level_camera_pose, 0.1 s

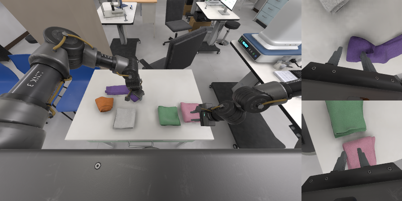R 251 551 239, -31 90 31, 0 -33 94, 34. L -97 605 417, -1 98 19, -75 -13 65, 55. Base. Camera 1434, 0 85 53, 100 0 0
R563638310469590531500467594034 L476651354499598519425487565055 B500500500

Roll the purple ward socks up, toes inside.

L476652354498598520425485565055
